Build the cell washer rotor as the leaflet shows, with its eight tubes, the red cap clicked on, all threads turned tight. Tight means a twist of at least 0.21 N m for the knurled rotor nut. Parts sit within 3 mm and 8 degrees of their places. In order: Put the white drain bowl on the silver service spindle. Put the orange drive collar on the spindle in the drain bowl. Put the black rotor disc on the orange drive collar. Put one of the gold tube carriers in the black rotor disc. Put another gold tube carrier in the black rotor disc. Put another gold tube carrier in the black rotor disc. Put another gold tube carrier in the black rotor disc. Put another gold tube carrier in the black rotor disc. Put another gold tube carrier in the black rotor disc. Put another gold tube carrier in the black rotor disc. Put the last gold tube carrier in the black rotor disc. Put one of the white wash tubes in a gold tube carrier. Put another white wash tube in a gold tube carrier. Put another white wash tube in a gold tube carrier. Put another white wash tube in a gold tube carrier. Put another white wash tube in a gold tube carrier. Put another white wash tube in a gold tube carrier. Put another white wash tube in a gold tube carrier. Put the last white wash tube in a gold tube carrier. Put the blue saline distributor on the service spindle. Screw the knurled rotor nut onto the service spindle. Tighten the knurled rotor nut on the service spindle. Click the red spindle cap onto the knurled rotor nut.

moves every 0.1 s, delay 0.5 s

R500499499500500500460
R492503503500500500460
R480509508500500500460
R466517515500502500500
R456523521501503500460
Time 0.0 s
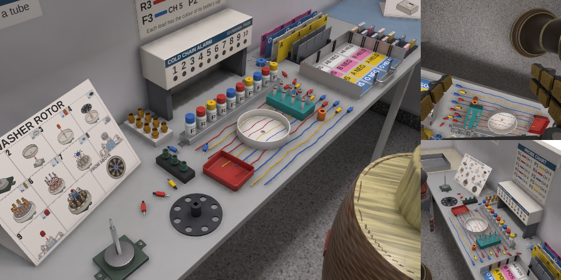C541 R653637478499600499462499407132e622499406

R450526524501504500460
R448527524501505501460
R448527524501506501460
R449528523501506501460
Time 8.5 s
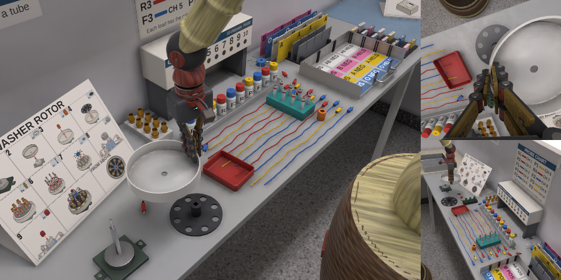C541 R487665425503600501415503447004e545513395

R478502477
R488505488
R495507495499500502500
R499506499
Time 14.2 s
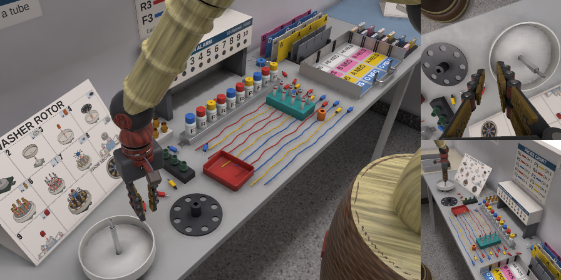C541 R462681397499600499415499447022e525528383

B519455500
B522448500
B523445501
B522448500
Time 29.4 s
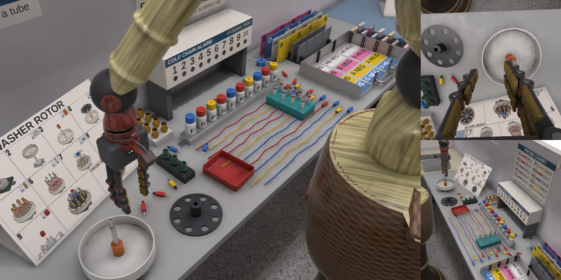C541 R459669397500600500432500427048e529520401

R527532520
R516524512
R507516505
R502506501
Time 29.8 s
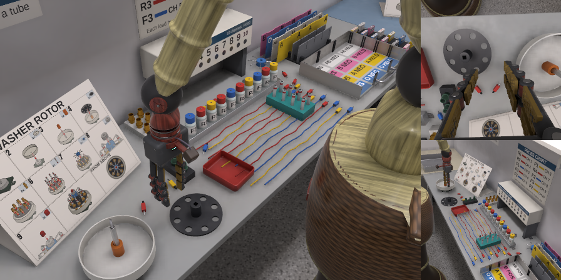C541 R478683412501600499432500427048e531522409

hold
hold
hold
R502509501
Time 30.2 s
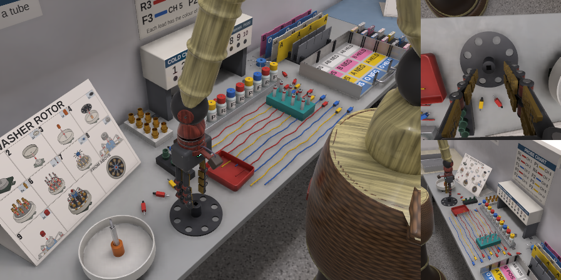C541 R490697421501600499432500427048e527530416

R502518501
R502523501
R501520501500500500470
R502512500
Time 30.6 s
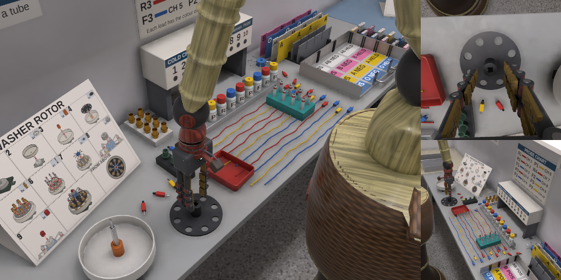C541 R490699421501600500432501427048e526531416

hold
R501498500500500501500
hold
hold
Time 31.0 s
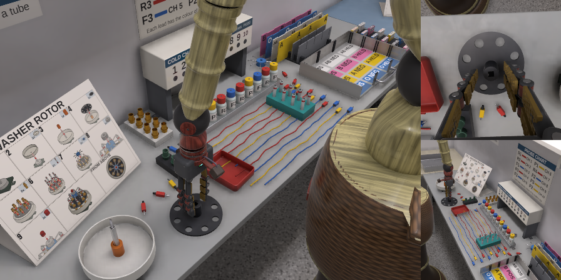C541 R490705422501600500432501427048e523536417

hold
hold
hold
hold
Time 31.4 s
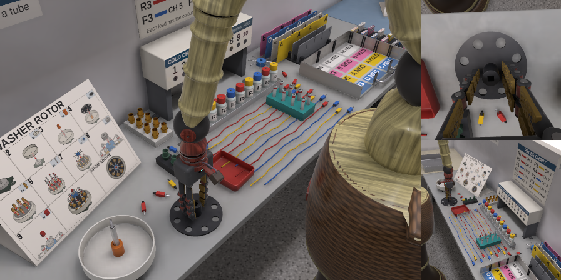C541 R490708421501600500432501427039e521539417

R501496501
R500482500
R498465498
R491448492
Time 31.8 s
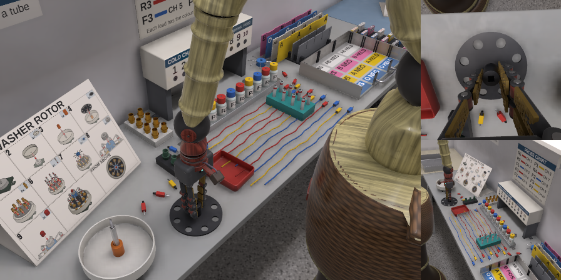C541 R490708421501600500432501427029e521539417

R483441485500501500500
R473441479
R467446474
R462452471500501500500
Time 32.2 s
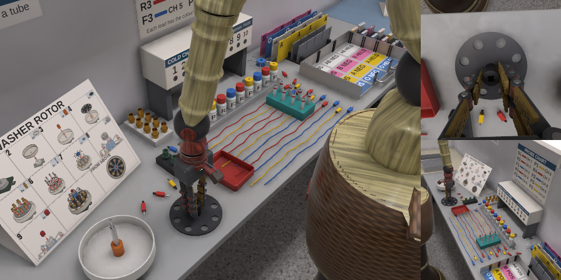C541 R490707422501600500432501427028e522537417

R458456468
R456461466499501500500
R454466464499501500500
R454474464
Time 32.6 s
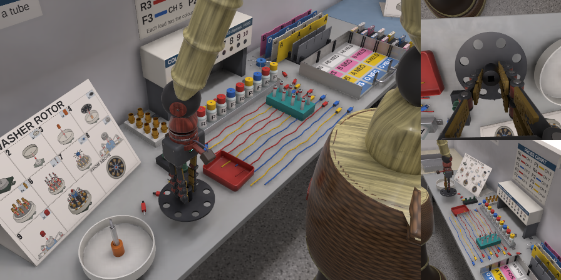C541 R483685416501600500431500427028e532522411

R456482465
R466493472
R477501481
R489507491499501501500
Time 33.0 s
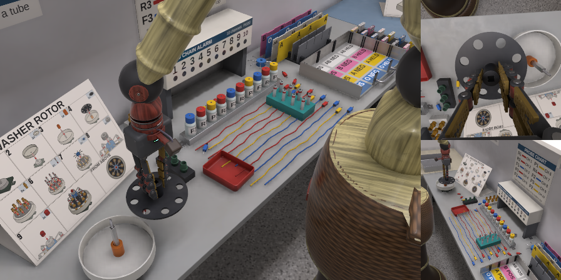C541 R466667403501600500430501428028e533517403

R496507497
R500506500
R501503500
R501501500
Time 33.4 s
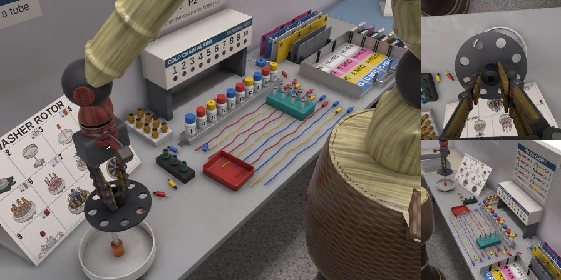C541 R448661388502600500430502429028e526521396

hold
hold
R502497501
R502498501
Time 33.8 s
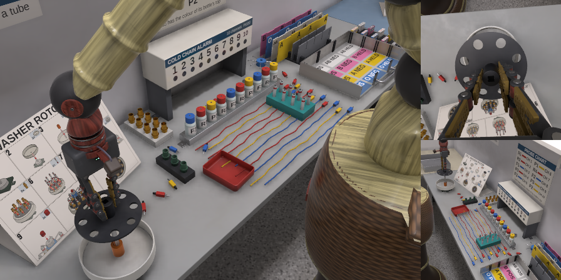C541 R445664386501600500429501429028e523525395

R502507501500499500500
R503517501
R503521501
R501517500
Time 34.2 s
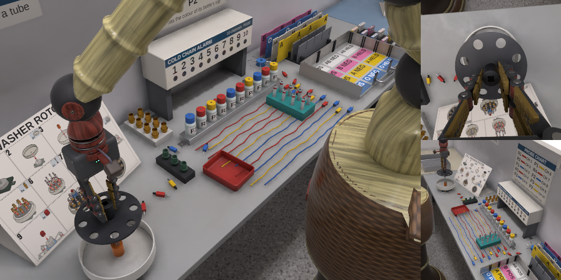C541 R444665386501600500429501429028e522526395

R501511500500500501500
R502507500
R502501501
R502498501
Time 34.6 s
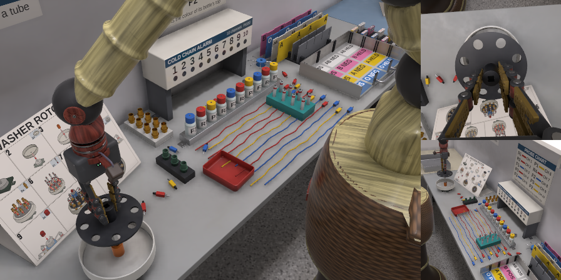C541 R445669386502600500430501428028e521528395

hold
hold
R501510501
R501523501
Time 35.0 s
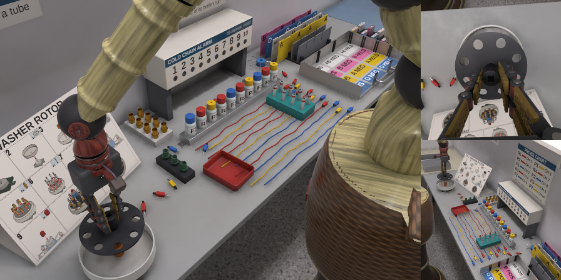C541 R445676386501600500430501429028e518531394

R502531501
R502528501
R502520501
R502511501500500501512
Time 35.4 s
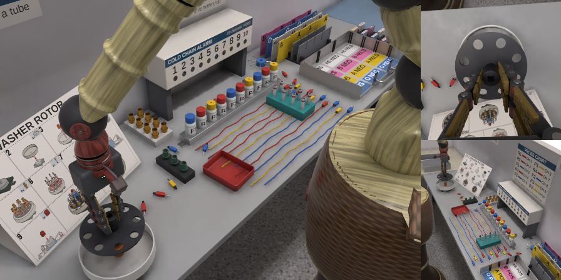C541 R445676386501600500430500428028e518531395

R502504501
hold
hold
hold
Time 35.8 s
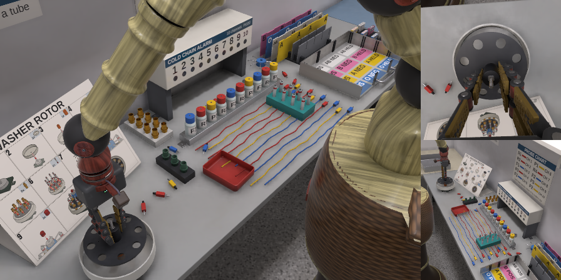C541 R445688386502600500430501429028e514539394

R502498500
R502495500
R502481500
R502465501
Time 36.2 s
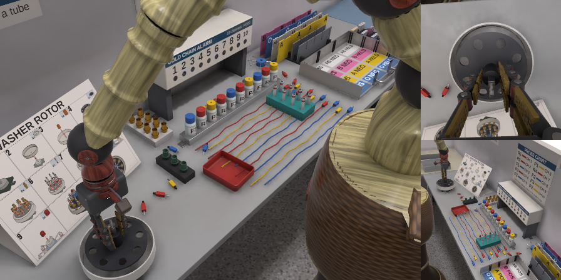C541 R445691386501600500430500429032e512541394

R502451506
R504448514500500500489
R506461534
R508479554500500499500
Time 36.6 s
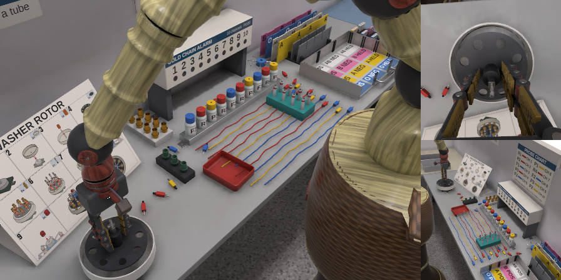C541 R445691386501600500430501429040e513541394

R510495566
R510501569
R511505567501499499500
R511506566
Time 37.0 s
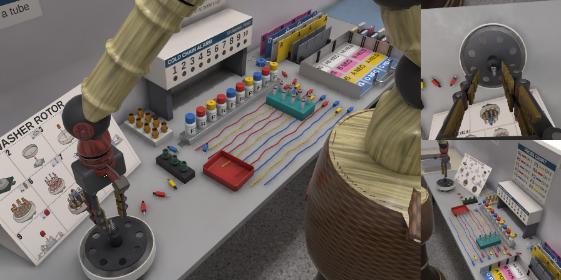C541 R445674388500600500430500428040e520529396

R512509566
R512510566
R511512566
R510513566
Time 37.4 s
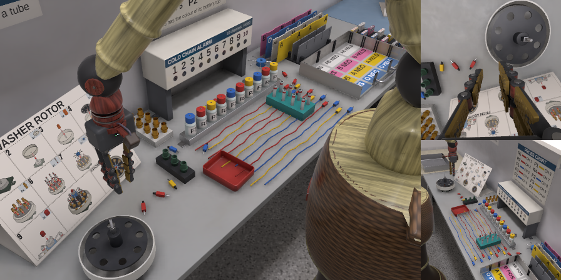C541 R448670412501600499430500428029e523526409

R510514566501499500500
R511514565
R511515565
R511516564
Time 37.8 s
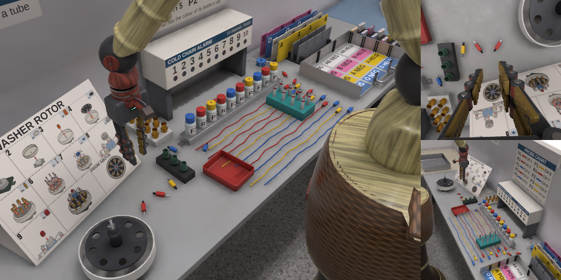C541 R452674439501600499431500428029e523528423

R510518564
R510520562
R509521554
R507520542
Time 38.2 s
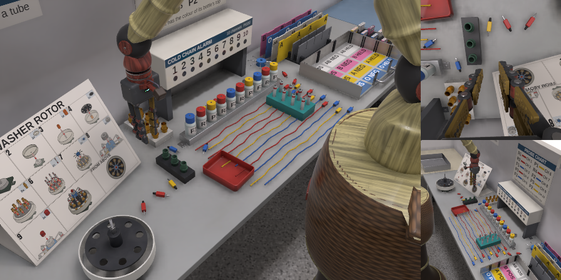C541 R456680466501600499431500427029e523534438

R505517524502499501500
R503512509
R501505500
R500501498
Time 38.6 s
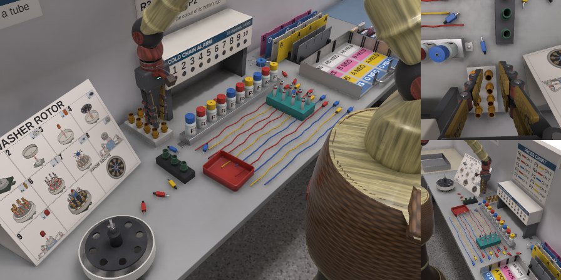C541 R460688493501600498431500427029e523544454

hold
hold
hold
hold
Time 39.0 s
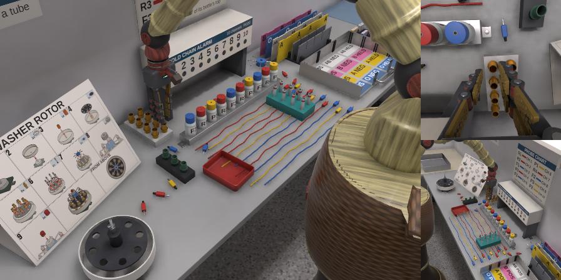C541 R462695505501600499432500427029e523552461

R501498498
R500498497
hold
hold
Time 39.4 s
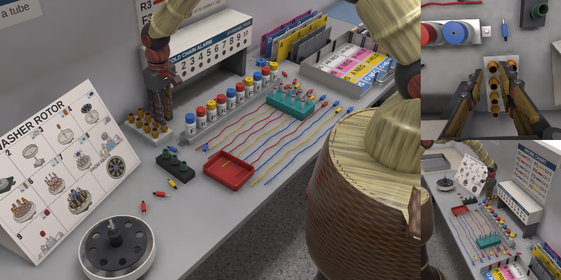C541 R461696505500600500432500427029e523553461

hold
R501506498
R500514498
R500518498
R500515499500500500478
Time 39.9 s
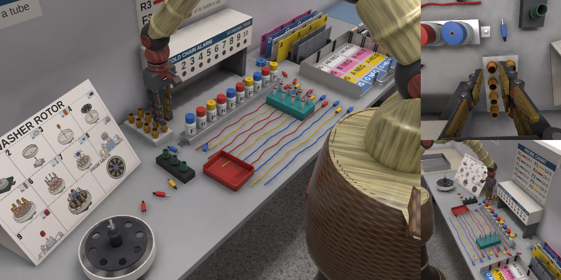C541 R461696504500600500432500427029e523553461

R501508499
hold
hold
hold
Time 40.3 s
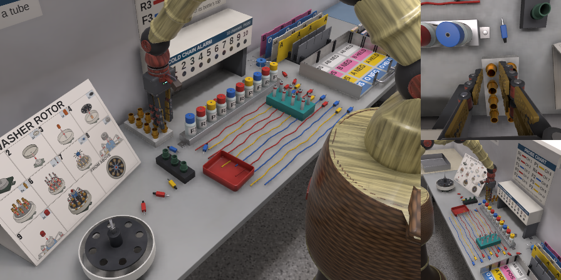C541 R461699504501600500432500427030e522555461

hold
hold
hold
hold
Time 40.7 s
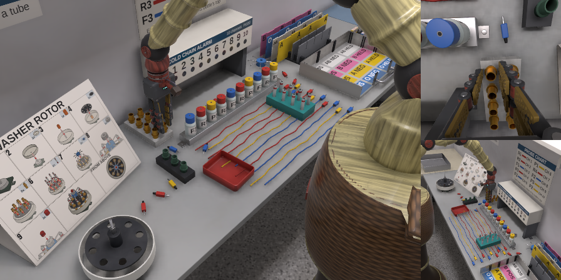C541 R461704504501600500432500427029e521558462

hold
R501496499
R501486499
R500472498
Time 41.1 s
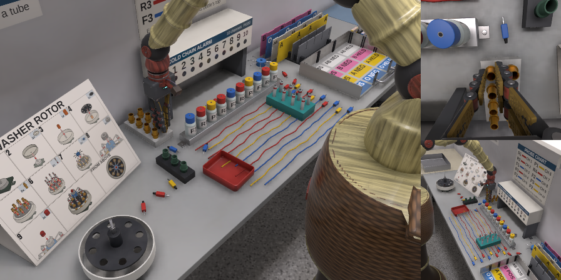C541 R461704504501600500432500427016e521558462

R500461495
R499457489
R496457475
R491457462
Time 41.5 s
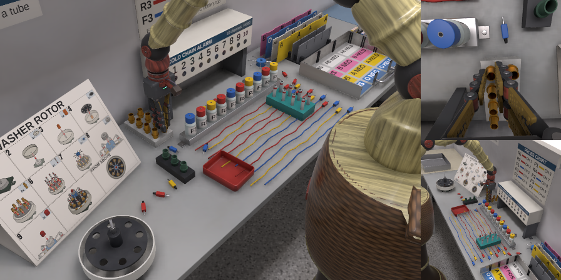C541 R461703504501600500432500427015e521558462

R487463449500501499500
R486469441
R486478437
R485482436499501500500
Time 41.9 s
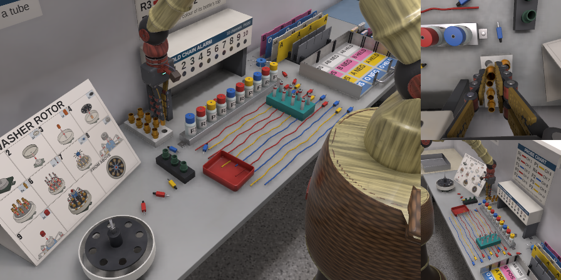C541 R461688501500600500432500427015e524548458

R485488436
R485490436
R486494435
R485496435
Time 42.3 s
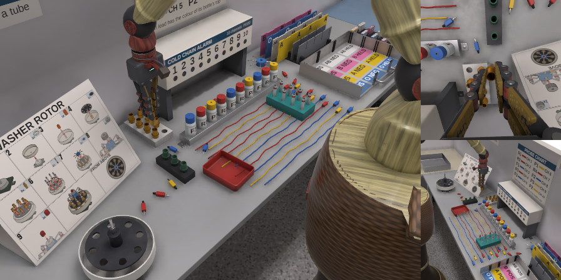C541 R455674480501600501431501427015e525535446

R485499435499501500500
R485500435
R485502436499501501500
R486503436
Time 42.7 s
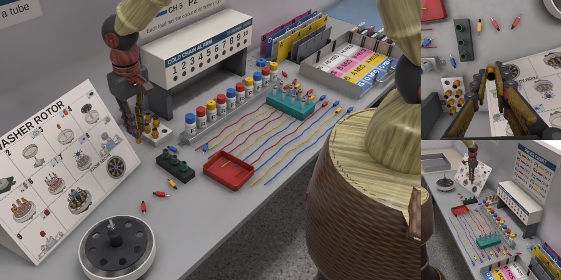C541 R449670454501600501431501428015e523530431

R486505436
R486506437
R486509439499501500500
R487509443
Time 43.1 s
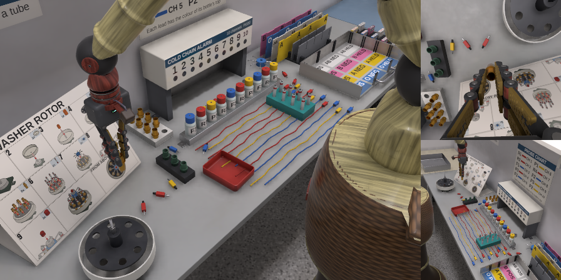C541 R442670426502600501430502429015e520529417

R490509455
R494508468
R497508481
R498506489
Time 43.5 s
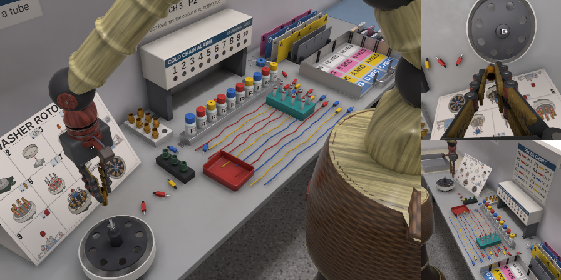C541 R436673400501600501430502429015e516533403

R500505496499500501500
R501503499
hold
Re492505500
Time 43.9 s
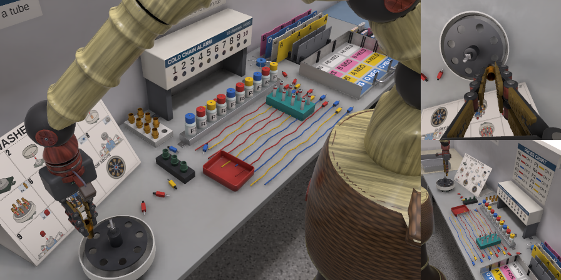C541 R432677382502600501429502430015e512539393

hold
hold
R503507501
R504515501
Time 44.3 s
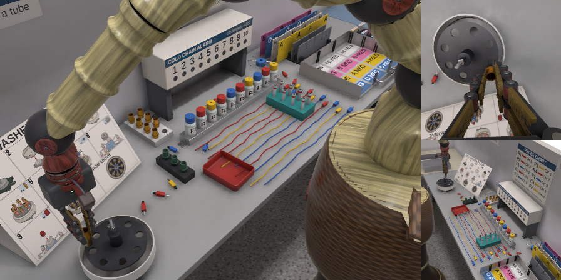C541 R431680380501600500429501430015e511542391

R505518501
R503512500500499500500
R502506500500492500500
R501501500500484501500
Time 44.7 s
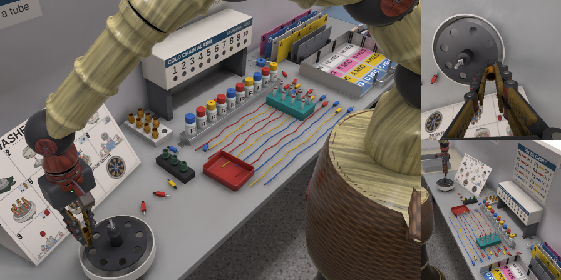C541 R431680380501600500429501430015e510541391

R501499501500481501500
R502499501500480500500
R502499501500480500500
R501500501500480500500
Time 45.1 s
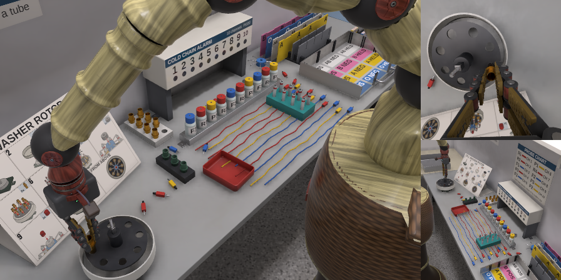C541 R432687380501600500430501428015e509545391

R501500501500480500500
R501500501500481500500
R501498500500488500500
R502498500
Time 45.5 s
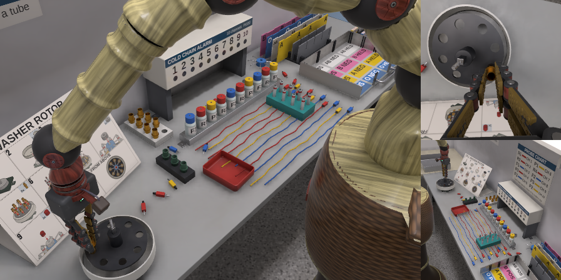C541 R432688380501600500452501412015e508546391

hold
hold
hold
hold
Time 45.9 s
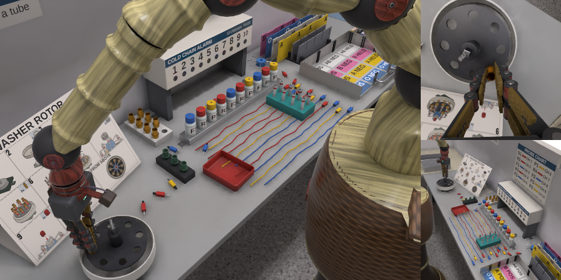C541 R432688380501600500478500402015e508546391

R502497502
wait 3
R502505501
R502511500
R502513500
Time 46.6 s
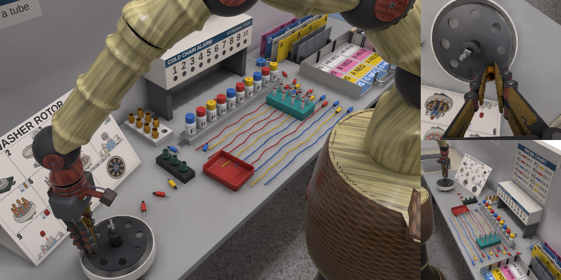C541 R432688380501600500479501402015e508546391

R501509500500500500510
R501504500500500500508
hold
hold
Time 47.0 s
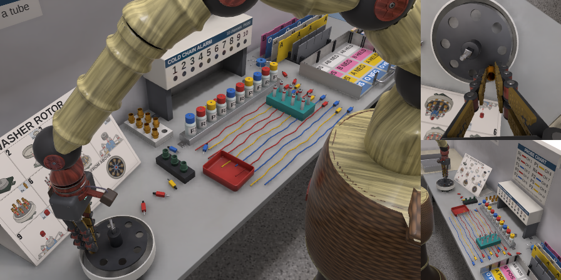C541 R432690381501600500479500402015e508547391

hold
hold
R502496501
R502484502
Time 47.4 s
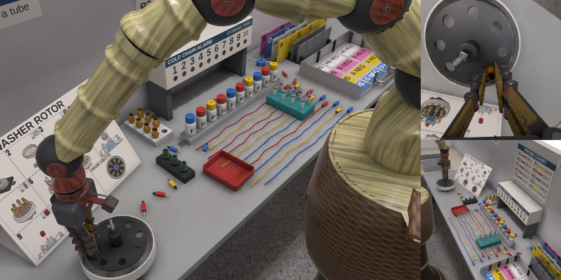C541 R432694380501600500479500402016e506550391

R503472507500500500506
R505467524500502500500
R510471544500503500500
R513479559499505500500
R514487565500507500500
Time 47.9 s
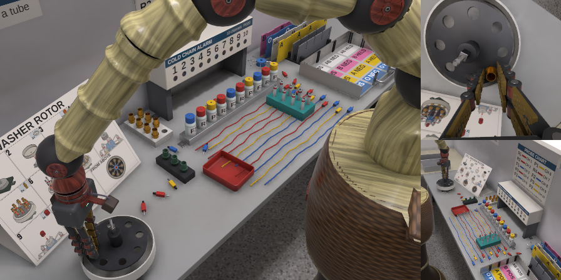C541 R432693380501600500479500402023e506550391

R514494567500509499500
R513496566501510499500
R514498566501511500500
R515500567501511500500
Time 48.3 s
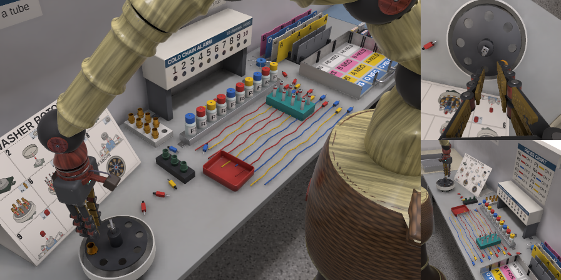C541 R434683389501600500477500403025e511541396

R515501568501511500500
R515503568501511500500
R515505567501511500500
R514507566501511500500
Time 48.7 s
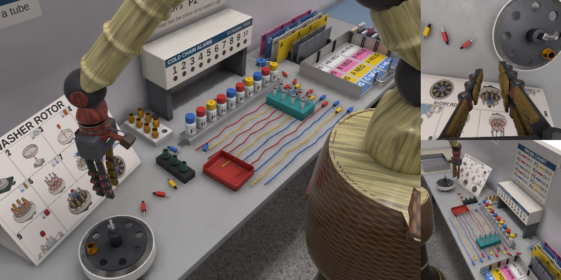C541 R438679413501600499467499405029e514536411

R514508566501511500500
R514509566501510500500
R514511566501509500500
R514515563501507500500
